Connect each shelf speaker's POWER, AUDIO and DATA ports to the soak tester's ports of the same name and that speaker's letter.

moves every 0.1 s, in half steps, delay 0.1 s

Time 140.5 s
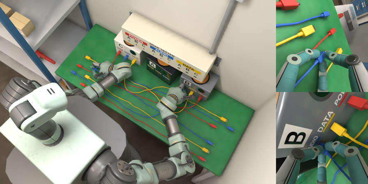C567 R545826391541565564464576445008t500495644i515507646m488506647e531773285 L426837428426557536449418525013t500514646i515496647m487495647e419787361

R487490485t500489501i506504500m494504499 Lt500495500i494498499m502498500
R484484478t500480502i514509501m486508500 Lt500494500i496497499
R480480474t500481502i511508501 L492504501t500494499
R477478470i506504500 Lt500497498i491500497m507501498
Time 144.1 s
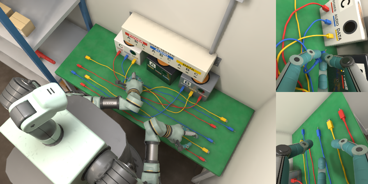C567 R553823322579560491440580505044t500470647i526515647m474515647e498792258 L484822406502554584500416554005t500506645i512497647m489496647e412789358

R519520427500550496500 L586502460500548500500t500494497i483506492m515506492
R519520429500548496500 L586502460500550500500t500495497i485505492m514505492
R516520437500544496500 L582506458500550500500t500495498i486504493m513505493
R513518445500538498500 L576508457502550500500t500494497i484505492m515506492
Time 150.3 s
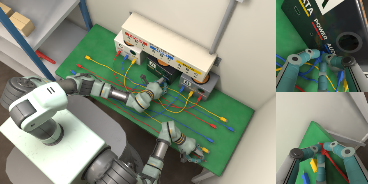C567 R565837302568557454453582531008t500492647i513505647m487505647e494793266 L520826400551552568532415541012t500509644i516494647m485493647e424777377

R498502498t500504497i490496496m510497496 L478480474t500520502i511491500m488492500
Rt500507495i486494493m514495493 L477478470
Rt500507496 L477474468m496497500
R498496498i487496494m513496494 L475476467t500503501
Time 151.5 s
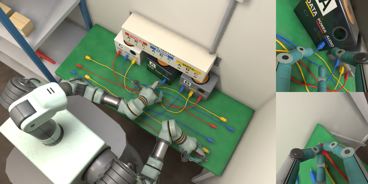C567 R565830302568557454452582531005t500494646i512504647m488505647e493793266 L513819390551552568532415541045t500530646i526485647m473485647e417782373

hold
hold
R491492511500494500500t500507497i483494491m517494491 L484494504500494500500
R481488526500486500500t500507496i482493490m518494490 L465492509500488500500
R467482547502476498500e500502496 L438490518500480500500
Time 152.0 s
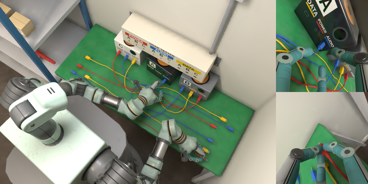C567 R564829303569557455452582531005t500494646i511504647m488504647e493793266 L512819390550552569531415542045t500530646i526485647m473485647e416782373

R458476564502468498500e500502496 L419490524500474500500
R448472581500462498500m517494491e502500500 L399492531498468500500
R441470595500456498500 L386492535498464500500
R436472602500452498500 L378496539498462500500
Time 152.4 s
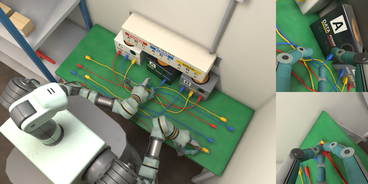C567 R558826314576557469448582522005t500494645i511504647m488504647e492793265 L498818395539553575525415547045t500530646i526485647m473485647e409786371

R433472608500452496500 L376498540500462500500
R431472610500452496500 L374500540500462500500e430514479
R431474612502452498500 L376500538500462500500e432512479
R431476612502452498500 L376502538500462500500e434508480
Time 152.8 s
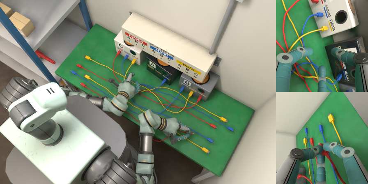C567 R545821335583555494445583505005t500494645i511504647m488504647e493793269 L474818403520554582512416552045t500530646i526485647m473485647e393789366

R431476612502452498500t500506497i482494490m518495491 L376502538498462500500e436508476
R431478612500454498500 L376504538498460500500e438504476
R431480610500454498500 L376504540498460500500
R431480610500456498500 L376504538500460500500
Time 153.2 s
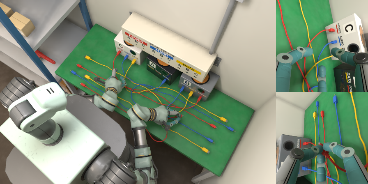C567 R534817355582554517447584491005t500494645i511504647m488505647e495792276 L453819409501555584500416555045t500530646i526485647m473485647e382790362

R431482610500456498500 L376504540500462500500
R429484612502454498500 L378506539500462500500
R429488612502454498500 L378506539498460500500
R427494610502454498500 L378506539498458500500
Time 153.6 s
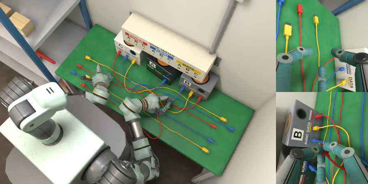C567 R524815372577553535451585479005t500494645i511504647m488505647e497790283 L434820416485555582489417554045t500530646i526485647m473485647e374790359

R425502607500454498500e528474565 L378506539498458500500
R424520597500454498500 L378506541498456502500
R427536588500454498500t500505497i481495490m519495490 L380508539498456500500e472494495
R446552577500462500500 L390506536500458500500
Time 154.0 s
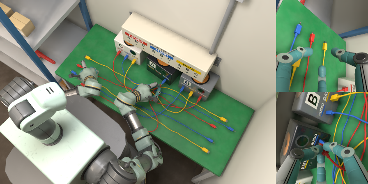C567 R509818393565552556461586466005t500494645i511504647m488505647e501785296 L410822423463557574474418551045t500530646i526485647m473485647e366789355

R469554571502470500500 L403504531500464500500
R496544558502482500500 L425504523498470500500
R512528545500490500500t500505498 L444502517498478502500
R514512525 L469500507500486500500
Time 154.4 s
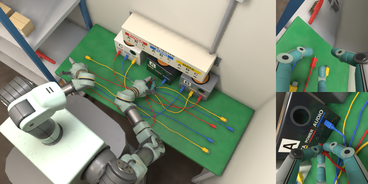C567 R506825403557551564466586462005t500494645i511504647m488505647e503782303 L397823428451557566466418546045t500530646i526485647m473485647e364788355

R509504511
hold
L500496498
hold
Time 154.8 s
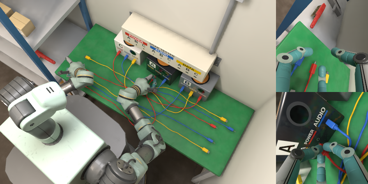C567 R507827406556551565466586461005t500494646i511505647m488505647e503781306 L394823428449557564464418544045t500530646i526485647m473485647e364788355

hold
Rt500504498
Ri481495489
R502496496 L502496498
hold
L502496496
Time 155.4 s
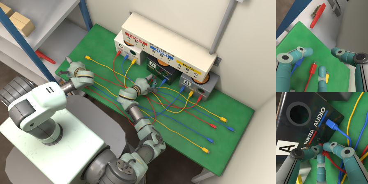C567 R507827406556552565466586461005t500494646i511504647m488505647e503781306 L394823428449557564464418544045t500530646i526485647m473485647e364788355

hold
Ri480495489
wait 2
R506500501500496500500m520495489
R512502503500494502500
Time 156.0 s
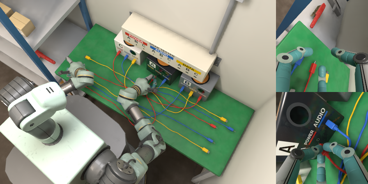C567 R507827406556552565466586461005t500494646i511505647m488505647e504780306 L394823428449557564464418544045t500530646i526485647m473485647e364788355

R515502507
R513498509
R509496509
R505496507
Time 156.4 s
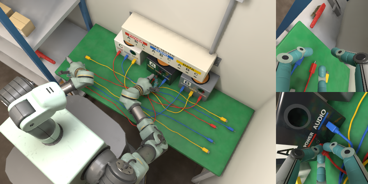C567 R509827407554552566467585460005t500494646i511505647m488505647e506779306 L394823428449557564464418544045t500530646i526485647m473485647e364788355

R504496504
hold
Rt500503498
hold
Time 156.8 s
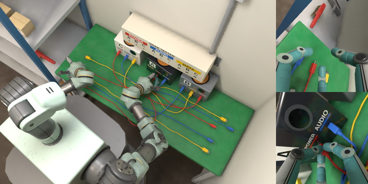C567 R510827408554552566467585460005t500494646i511505647m488505647e506779307 L394823428449557564464418544045t500530646i526485647m473485647e364788355

hold
R504498500t500509496i473492483m527491483
R506498503t500512493i469489478m531489478
R508498505
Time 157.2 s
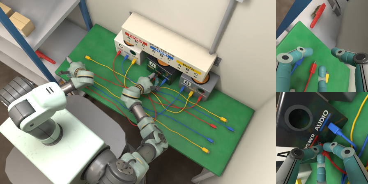C567 R510827408554552566467585460004t500495645i511505647m488505647e506779307 L394823428449557564464418544045t500530646i526485647m473485647e364788355

R507498507
R507496507m530489479
R507496507
R509496507t499510495
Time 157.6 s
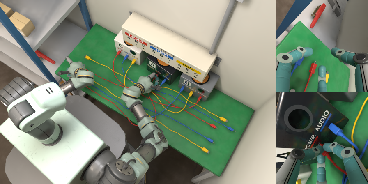C567 R511827409554552566466585460003t500496644i511505647m488505646e506778308 L394823428449557564464418544045t500530646i526485647m473485647e364788355

R509496507
R509496507
R509496507
R509496507
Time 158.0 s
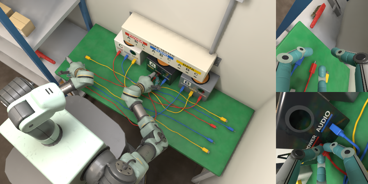C567 R511827410554552566466585460003t500496645i511505647m488505647e506778308 L394823428449557564464418544045t500530646i526485647m473485647e364788355

R508496505
hold
R506496503
Rt499509495i469489478m531489478
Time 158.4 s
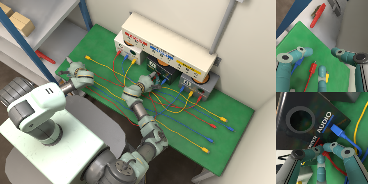C567 R511827410554552566466585460003t500496645i511505647m488505647e506778309 L394823428449557564464418544045t500530646i526485647m473485647e364788355

hold
hold
R502496498t500504498i483494491m517494491 L507484495500498500500
R499496494t500499500i499500500m500499500 L515472487500494500500
R497496494t500499500i501501500m499501500 L530454477500490500500
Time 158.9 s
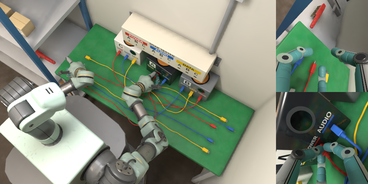C567 R511827410554552566467585460005t500495645i512506647m487506647e506778308 L395821428448557563463418544045t500530646i526485647m473485647e366789354

R495496489t500498500i502501500m498501500 L545448466500484502500
R488488479t500497499i502502499m498502499 L565458452500476502500
R482480462t500490500i505504499m494504499 L578480441500468500500
R478470438500504502500t500481501i512508499m488509499 L584514438500466500500
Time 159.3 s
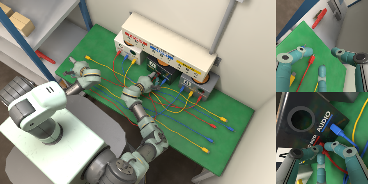C567 R510826407554552566467585460013t500490645i515508647m484508647e506779306 L404815421441557556458418540045t500530646i526485647m473485647e383794347

R480466416500510502500t500480502i512507500m488508500 L580542441500470500500
R488464392500516502500m493505500 L567560450500476502500
R497464379500520500500 L550564461500482500500
R522468374500526500500t500498500i501501500 L535556473500488500500
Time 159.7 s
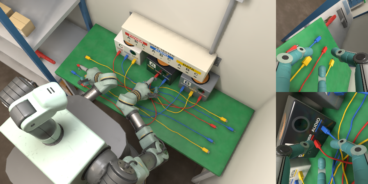C567 R507821394557553563463585462043t500471647i526514647m474515646e506784297 L415822413433557547454418533045t500530646i526485647m473485647e398794342

R544474378500532500500t500499500 L522544480e524496504
R567482384500534500500 L513526489500496500500
R581488391500536500500
R590492396500538500500
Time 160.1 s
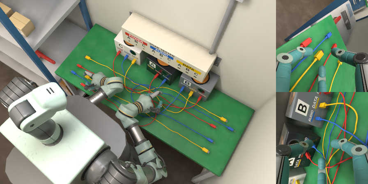C567 R517817371568554550456584469044t500470647i526515647m474515646e505789277 L419830410430557544452418531045t500530646i526485647m473485647e404794341

R596494401498538502500e514502439
R597496405498538502500e517498445
R601496409500538502500
R601498409500538500500
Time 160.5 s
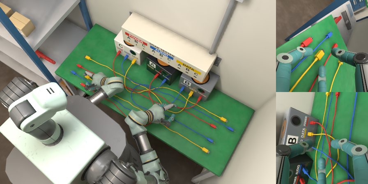C567 R534817355576555534449583479044t500470647i526515647m474515646e507789267 L419830410430557544452418531045t500530646i526485647m473485647e404794341

R603500409500538500500
R601502409498538502500
R599504407498540502500
R597508407498540502500
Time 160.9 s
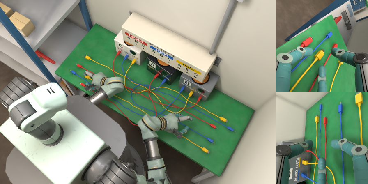C567 R551817339581556516445583491044t500470647i526515647m474515646e510788259 L419830410430557544452418531045t500530646i526485647m473485647e404794341

R595512405500542502500e517490471
R592516402500542502500
R590518402500542502500
R579520407498540502500
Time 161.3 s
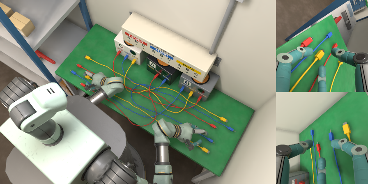C567 R566820324582557499443582502044t500470647i526515647m474515646e512786256 L419830410430557544452418531045t500530646i526485647m473485647e404794341

R568520416498536502500
R551518431498528500500
R535512447500522500500
R519506470
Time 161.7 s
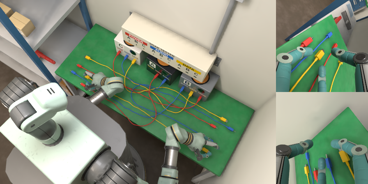C567 R578824309580557481444582514044t500470647i526515647m474515646e513785252 L419830410430557544452418531045t500530646i526485647m473485647e404794341

R507502487
hold
hold
R498496500
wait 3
R496496502 L496500500
hold
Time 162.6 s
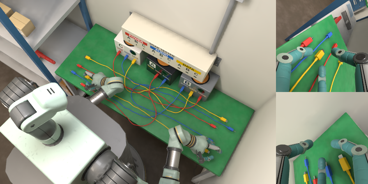C567 R579824307579558479444582515044t500470647i526515647m474515646e513785252 L419830410430557544452418531045t500530646i526485647m473485647e404794341

hold
hold
hold
L491506511500502498500t500495500i495503500m505503500
L486514521
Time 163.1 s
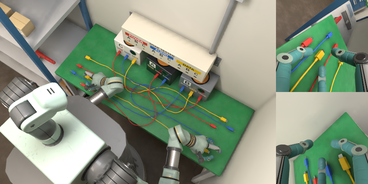C567 R579824308579558479444582515044t500470647i526515647m474515646e513785252 L419830410431557544452418531043t500529646i525485647m474485647e403794342

L481522526t500495500i495503500m505503500
R496496500 L484524525500502498500t500495500i495503500m505503500
L488520521t500495500m504502500
L491514515t500497499i495503498m505503498
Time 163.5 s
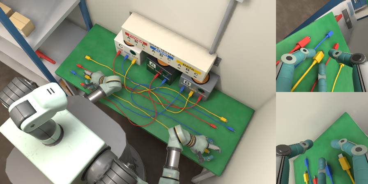C567 R579824308579558479444582515044t500470647i526515647m474515646e513785252 L416834414431557545452418531030t500523646i520488647m480489647e401794345

L497508510500502500500t500498500i499501499m502501499
L499504508m501500500
L503502506
L503502506i500499501
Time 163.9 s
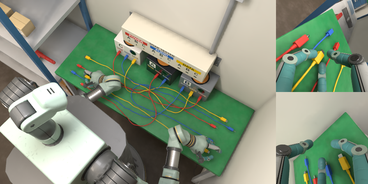C567 R578824308579558479444582515044t500470647i526515647m474515646e513785252 L416836416432557545452418532025t500520646i518490646m482490646e400793347

L502506504
L500508502m499500500
hold
L498506502i497497500
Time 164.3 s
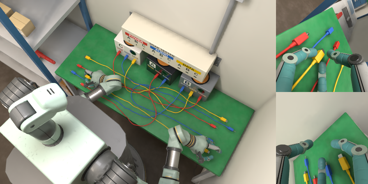C567 R578824308579558479444582515044t500470647i526515647m474515646e513785252 L417836416432557545452418532024t500520646i520492647m483491646e401793348

Li496496500
Lm498497501
Li495495500m498496502
Li495494500
L496506504t500495500i493499500m503500501
L496510504m504501500
L496510504t500495500i495499499m505501500
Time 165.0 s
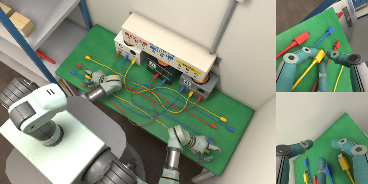C567 R579824308579558479444582515044t500470647i526515647m474515646e513785252 L417836416432558545452418532022t500518647i520493647m484493647e401793348

Lt500495500i496497499m506501500
Lt500495500m505500500
L493506505t500495500m505500500
Lt500495500i496495500m505501500
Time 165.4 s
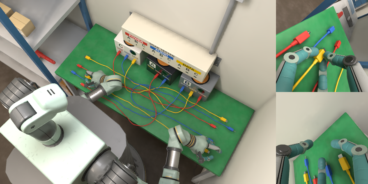C567 R579824308579558479444582515044t500470647i526515647m474515646e513785252 L417837416432558545452418532013t500511647i520495647m489496646e401793349

L494506503502500498500t500495500m505501500
Lt500498499i493496499m503500499
Lt500494497i488500497m508503496
L494502503t500491495i484502495m512505493
L494494503
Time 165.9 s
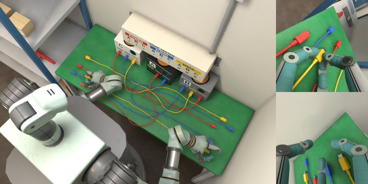C567 R579824308579558479444582515044t500470647i526515647m474515646e513785252 L417837416432558545452418532010t500508647i520496646m491496647e401793349

L494484503m511505494
L494472501
L496464502
L496462498t500497499i490501497m508504496
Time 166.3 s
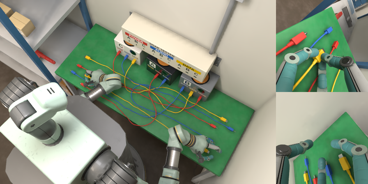C567 R578824308579558479444582515044t500470647i526515647m474515646e513785252 L417835417432558545452418532007t500505645i518494647m491496647e401793348

L498468498
hold
Lt500497498i490502496m509504495
hold
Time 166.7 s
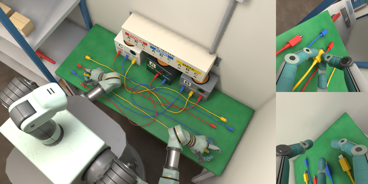C567 R578824308579558479444582515044t500470647i526515647m474515646e513785252 L417830417432558545452418532008t500506646i518493647m491496647e401793347

hold
R489496505500506500500 L498496500500506500500t500495497i488504495m511505493
R477498508500514500500 L498494498502514500500m512505493
R462500515500524500500 L496494498502524500500
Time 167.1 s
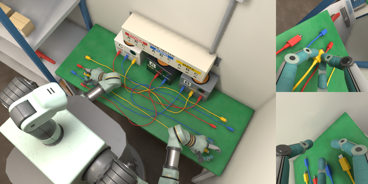C567 R577824308578558477445582517044t500470647i526515647m474515646e511786254 L417830417433557548453418533007t500505645i518493647m491496647e400794347

R450502517498532500500 L498492498502530500500
R444506521498536500500 L498490498502538502500
R442514521498536500500 L502488496502544502500e420496518
R450522517498530498500 L502488496502546502500i487505495e411492526
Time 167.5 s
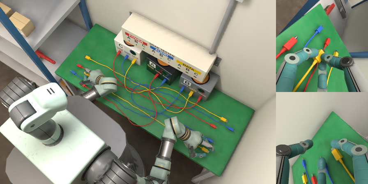C567 R569826311572558462449582526044t500470647i526515647m474515646e501791267 L417828417444556561461417541007t500505645i518493647m491496647e389794347

R459526512500522498500 L507488495502548500500
R473520507500514500500 L507488495502548500500
L511486493504548500500
L513486493504548500500
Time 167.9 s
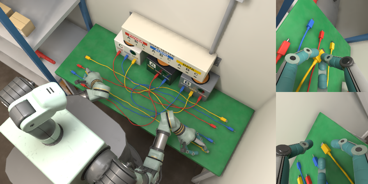C567 R563830313568557455452582531044t500470647i526515647m474515646e496792274 L419826417463555575474417549007t500505645i518494647m491496647e374791353

L517486494502546500500
L518486496502546500500
L522486496502548502500
L527484495504548502500
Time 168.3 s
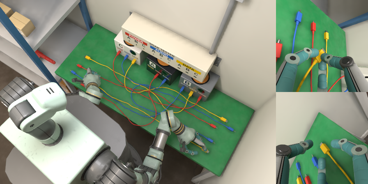C567 R563830313568557455452582531044t500470647i526515647m474515646e496792275 L423825416484554583488416553007t500505645i518494647m491496647e363787360

L531482495504548502500
L537482493502548500500
L543482492502548500500
L555482491502548500500
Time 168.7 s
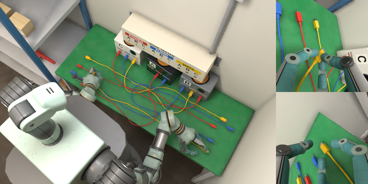C567 R563830313568557455452582531044t500470647i526515647m474515646e496792275 L430822416507552585504415552007t500505645i518494647m491496647e356780370

L565482490502548502500e502468564
L585478490502546500500e522476562
L602476488502544500500e541484558
L616476485502540500500
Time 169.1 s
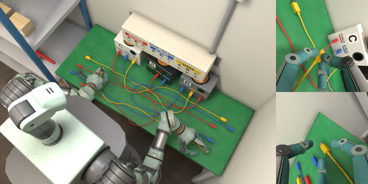C567 R563830313568557455452582531044t500470647i526515647m474515646e496792275 L444819414529551581518414548007t500505645i518494647m491496647e359776380

L624478484502536500500
L628480484502532500500
L630482482502528500500
L630488482502528500500
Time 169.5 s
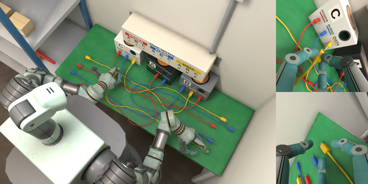C567 R563830313568557455452582531044t500470647i526515647m474515646e496792275 L465816412544551574527414543007t500505645i518494647m491496647e372777385

L628496482502526500500
L620518481502524500500
L610538482500518500500t500495497i486505493m513505493
L593554497500512500500t500493497i484506492m515506492
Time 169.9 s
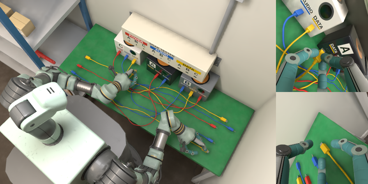C567 R563830313568557455452582531044t500470647i526515647m474515646e496792274 L484817409553550569532413538007t500505645i518494647m491496647e384778387

L575554513t500492496i483506491m516507491
L556544527
L537528530
L520512522
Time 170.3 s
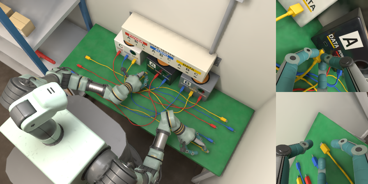C567 R564830313568558455452582531044t500470647i526515647m474515646e496792274 L497826411555550567534413537006t500505645i518495646m491496647e397779386

Lt500497498i487503494m512505493
L502498502
hold
hold
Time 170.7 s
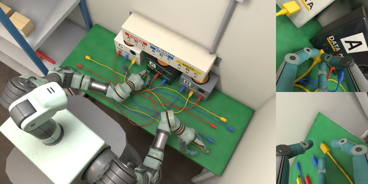C567 R563830313568558455452582531044t500470647i526515647m474515646e496792274 L499828413555550567534413537007t500505645i518494646m491496647e400778387

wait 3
R500498498
hold
hold
L500496504498500500500
L503494508496500500500
L505494513
L507496513
